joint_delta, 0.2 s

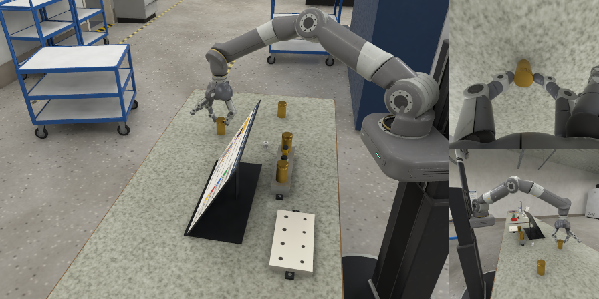R joints 51 63 25 60 -46 73 -13, 617 -449 72, 0 0 -100, 83 -56 0, 37, tips 0 -32 176, 30 125 157, 0 28 178, -30 125 157. Torso joints 856. Base. Camera 652 1032 854, -3 -84 -54, -100 4 -2

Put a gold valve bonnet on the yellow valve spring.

R500500500499500500500483t500510498i500495505m500488496r500495504 B500500500
